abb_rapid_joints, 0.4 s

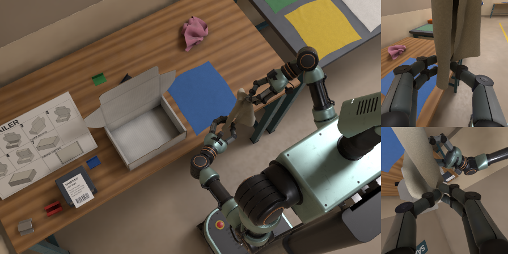R joints -1 -5 126 49 -110 -120, 393 -44 1170, 9 77 -63, -83 41 38, 0, tips 0 -14 143, 12 -2 144, -12 -1 146. L joints -16 -3 90 79 -62 -18, 405 13 990, 42 -87 -25, -91 -40 -12, 19, tips 0 18 146, 12 -19 147, -12 -17 147. Torso joints 931. Base. Camera 18 547 2476, 28 -25 -93, -54 -84 6
T_ROB_R: MoveAbsJ [-0.6,-5.0,126.2,49.0,-109.5,-120.1], vmax, fine, tool0;
T_ROB_R: g_MoveTo 0.0;
T_ROB_R: Set_thumb [0.0,-14.4,143.4];
T_ROB_R: Set_index [11.5,-2.2,144.3];
T_ROB_R: Set_middle [-11.5,-0.6,146.2];
T_ROB_L: MoveAbsJ [-16.0,-3.3,89.9,78.6,-61.8,-17.7], vmax, fine, tool0;
T_ROB_L: g_MoveTo 18.7;
T_ROB_L: Set_thumb [0.0,17.6,145.8];
T_ROB_L: Set_index [11.5,-19.5,146.8];
T_ROB_L: Set_middle [-11.5,-16.9,147.0];
Set_torso [931.2];
Set_base [0.0,0.0,0.0];

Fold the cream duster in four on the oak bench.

T_ROB_R: Set_thumb [0.0,9.8,130.3];
T_ROB_R: Set_index [11.5,-19.2,133.8];
T_ROB_R: Set_middle [-11.5,-21.7,133.4];
T_ROB_L: g_MoveTo 1.2;
T_ROB_L: Set_thumb [0.0,8.1,145.8];
T_ROB_L: Set_index [11.5,-10.3,146.9];
T_ROB_L: Set_middle [-11.5,-7.5,147.1];
Set_base [0.1,0.0,0.0];
